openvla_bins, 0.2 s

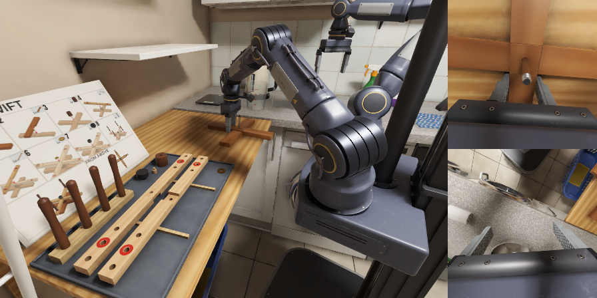R 456 -338 952, 1 88 47, -99 8 -13, 110. L 32 -97 1007, 0 88 47, -44 42 -79, 44. Base. Camera 401, -1 -89 -46

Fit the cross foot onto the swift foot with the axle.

128 128 128 128 128 128 255 126 131 122 128 121 124 80 128 128 128
